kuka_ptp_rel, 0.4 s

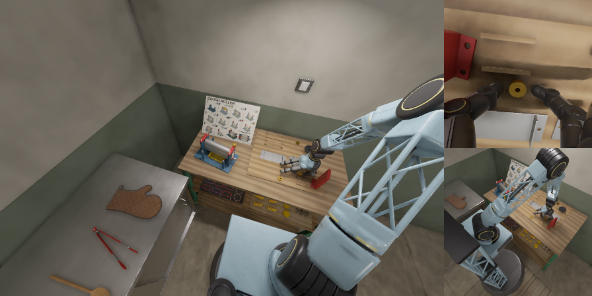R joints 28 48 17 113 -29 24 -82, 632 -130 894, -1 1 -100, -4 100 1, 44, tips 0 -35 176, 30 125 157, 0 32 178, -30 125 157. Torso joints 631. Base. Head 17 52. Camera 12 248 1774, 59 17 -79, 29 -96 1

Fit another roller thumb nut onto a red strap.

GRIP(33.5)
SET_thumb({thumb_x 0.0, thumb_y 5.7, thumb_z -0.3})
SET_middle({middle_x 0.0, middle_y -6.0, middle_z -0.1})
